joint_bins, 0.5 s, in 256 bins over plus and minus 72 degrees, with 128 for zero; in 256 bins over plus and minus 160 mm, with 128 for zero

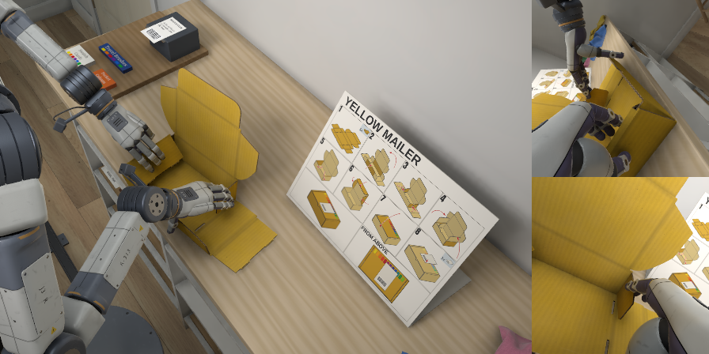R joints -18 22 -28 120 -13 -52 43, 384 -123 914, 14 14 -98, 99 1 14, 96, tips 12 -26 117, 23 121 117, 4 125 121, -14 122 116, -32 112 97. L joints 41 55 -95 114 24 -16 -8, 371 101 915, 37 -11 -92, -3 99 -13, 33, tips 15 -43 122, 28 -91 128, 4 -92 125, -13 -93 122, -18 -32 69. Torso joints 900. Base. Camera 72 -798 1907, 38 51 -77, 80 -60 0

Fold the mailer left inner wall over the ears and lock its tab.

128 128 128 128 128 128 128 255 128 128 128 128 128 128 128 128 128 128 128 128 128 128 128 137 123 122 124 148 120 133 44 128 128 128 128 128 128 128 128 128 128 128 128 128 128 128 128 128 128 128
